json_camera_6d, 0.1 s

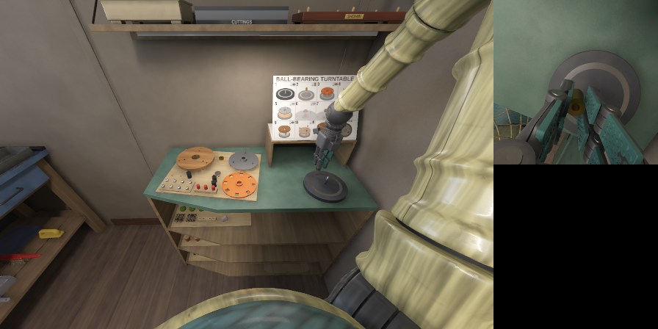R 330 -9 761, -2 77 63, 99 -9 14, 17. Camera 614, 0 -78 -63
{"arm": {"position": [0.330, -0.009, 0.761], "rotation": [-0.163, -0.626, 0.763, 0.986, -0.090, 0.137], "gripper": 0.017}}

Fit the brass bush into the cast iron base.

{"arm": {"position": [0.362, -0.007, 0.761], "rotation": [-0.163, -0.625, 0.763, 0.987, -0.098, 0.131], "gripper": 0.000}}
